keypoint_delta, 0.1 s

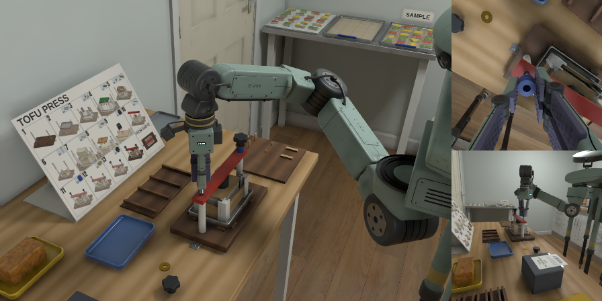R -48 623 850, 0 100 0, -10 0 99, 19. Base. Camera 802, 1 54 84, 100 -1 0

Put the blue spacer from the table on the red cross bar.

R500507499499500509501500491 B500500500
